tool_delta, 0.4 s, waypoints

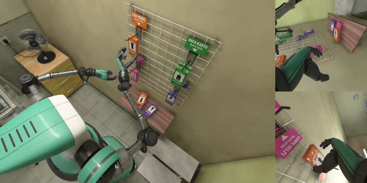R -43 590 646, 57 -40 72, -79 0 62, 76, tips 15 1 124, 24 92 126, 7 92 125, -10 41 66, -22 39 59. L -206 866 695, 54 50 67, -78 1 62, 76, tips 15 -1 125, 23 -92 126, 6 -92 126, -10 -40 66, -21 -39 59. Base. Camera 1131, 1 85 52, 100 -1 0

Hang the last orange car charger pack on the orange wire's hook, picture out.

R522494397512543520501t500500500i500500500m500500500r500500500l500500500 L500500499500500500501t500500500i500500500m500499500r500500499l500500500
